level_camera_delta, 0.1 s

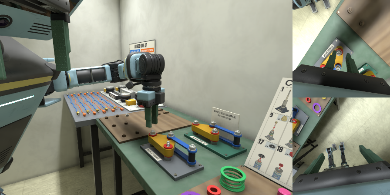R -139 7 226, 0 100 0, -10 0 -100, 110. L 19 227 605, 0 100 0, 55 0 83, 30. Base. Camera 317, 0 22 98, 100 1 0

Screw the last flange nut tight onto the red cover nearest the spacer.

R500500500 L487495536500471500500 B500500500
